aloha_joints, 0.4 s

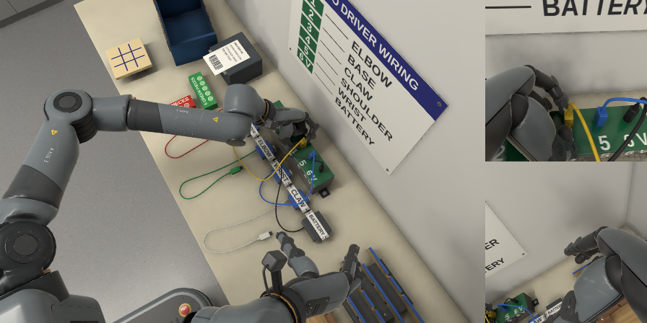R joints 52 26 -32 132 28 -115 126, 524 -3 325, 35 65 -68, 74 -64 -23, 96, tips 17 -13 122, 29 106 124, 6 107 125, -18 107 121. L joints 47 71 -58 94 73 -33 64, 683 261 64, 6 -58 -82, -97 -23 10, 4, tips 16 -32 107, 25 -61 109, 6 -45 63, -14 -43 56. Torso joints 594. Camera 399 -62 949, 13 37 -92, 88 -47 -6
[0.820, 1.235, -1.015, 1.648, 1.275, -0.578, 1.114, 0.05, 0.016, -0.032, 0.107, 0.025, -0.061, 0.109, 0.006, -0.045, 0.063, -0.014, -0.043, 0.056, 0.912, 0.456, -0.563, 2.300, 0.480, -2.009, 2.205, 1.00, 0.017, -0.013, 0.122, 0.029, 0.106, 0.124, 0.006, 0.107, 0.125, -0.018, 0.107, 0.121, 0.594]

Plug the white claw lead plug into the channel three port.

[0.818, 1.324, -0.981, 1.721, 1.326, -0.587, 1.043, 0.08, 0.016, -0.030, 0.107, 0.025, -0.063, 0.109, 0.006, -0.044, 0.067, -0.014, -0.042, 0.059, 0.912, 0.456, -0.563, 2.302, 0.480, -2.010, 2.205, 1.00, 0.017, -0.013, 0.122, 0.029, 0.106, 0.124, 0.006, 0.107, 0.125, -0.018, 0.107, 0.121, 0.594]
